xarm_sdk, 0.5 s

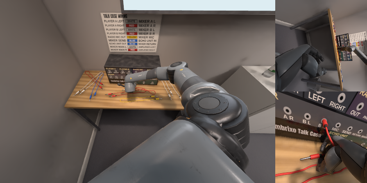R 632 -275 800, 27 15 -95, 54 -84 2, 12, tips 17 27 108, 26 66 109, 6 44 75, -13 40 67. L 84 146 786, 21 -96 19, -87 -9 49, 24, tips 16 -27 124, 25 -67 125, 6 -67 125, -14 -67 121. Base. Head -32 52. Camera 112 -40 1490, 52 -33 -79, -54 -84 0
right.set_servo_cartesian([632.4, -274.6, 800.3, 178.6, -17.9, 33.4])
right.set_gripper_position(105)
right.move_thumb(17.2, 26.8, 107.7)
right.move_index(25.7, 66.4, 108.7)
right.move_middle(5.6, 43.9, 75.2)
right.move_ring(-13.1, 39.9, 66.9)
left.set_servo_cartesian([84.1, 146.1, 786.3, 68.4, -58.4, 31.0])
left.set_gripper_position(211)
left.move_thumb(16.5, -26.9, 123.8)
left.move_index(25.3, -67.1, 124.5)
left.move_middle(5.6, -67.3, 124.6)
left.move_ring(-14.4, -67.0, 121.1)
base.move(0.0, 0.0, 0.0)
head.move(-32.4, 52.1)

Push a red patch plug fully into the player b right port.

right.set_servo_cartesian([632.2, -277.8, 797.7, 178.5, -17.8, 33.4])
right.set_gripper_position(46)
right.move_thumb(17.4, 31.1, 107.4)
right.move_index(25.7, 61.4, 108.7)
right.move_middle(5.6, 44.3, 75.0)
right.move_ring(-13.3, 39.9, 67.0)
left.set_servo_cartesian([84.7, 145.9, 786.2, 68.5, -58.3, 30.9])
left.move_index(24.9, -66.6, 124.6)
left.move_middle(5.6, -67.0, 124.9)
left.move_ring(-14.7, -67.0, 121.1)
